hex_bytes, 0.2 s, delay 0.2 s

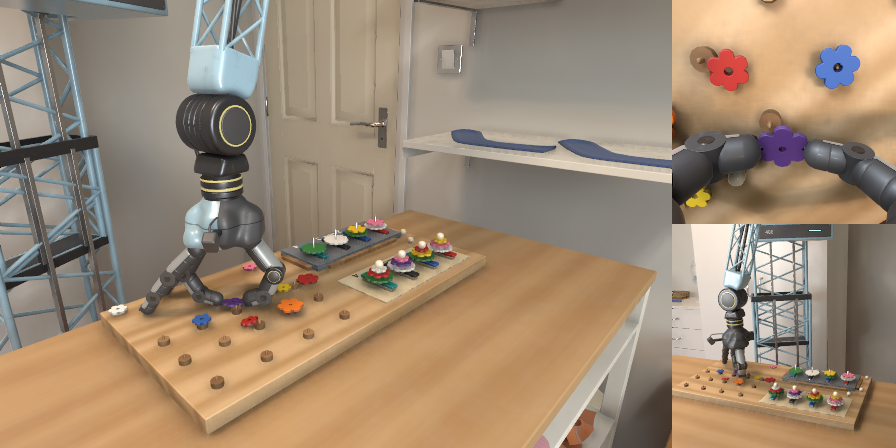R -166 346 630, 0 100 0, -100 0 2, 30, tips 0 -29 158, 30 121 160, 0 25 160, -30 121 161. Camera 373, 0 32 95, 100 1 0

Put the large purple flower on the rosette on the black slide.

7F87F17817FC8007F1E9B8008008008007C58288008008008007C5829
